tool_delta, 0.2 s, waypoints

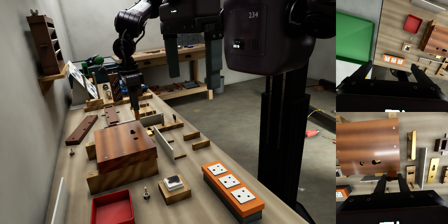R -152 268 770, 0 100 0, -35 0 94, 32. L 32 91 392, 0 100 0, -49 0 87, 110. Base. Camera 445, -4 37 93, 99 11 0

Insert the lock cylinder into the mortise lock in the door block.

R522463503500500500468 L500500500500500500500 B500500500
